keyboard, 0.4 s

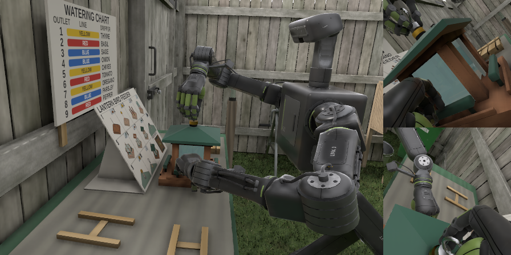R 20 219 975, 0 100 -4, -37 -3 -93, 16, tips 15 31 124, 21 61 126, 5 63 126, -12 56 122, -28 61 109. L 13 403 873, -16 82 55, 23 57 -79, 25, tips 16 -19 107, 16 -75 107, 6 -43 74, -10 -40 66, -21 -39 60. Base. Camera 1271, 1 26 97, 100 -4 0

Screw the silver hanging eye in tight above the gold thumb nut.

R> f1 s3 e42 x15 L> x15
